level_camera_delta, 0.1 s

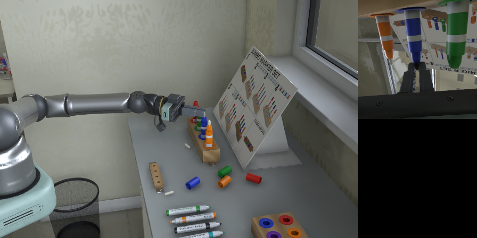R 59 627 1268, 95 4 -32, 32 0 95, 6. Base. Camera 763, -1 46 89, 100 2 0

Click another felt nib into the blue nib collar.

R500501500501500501517 B500500500
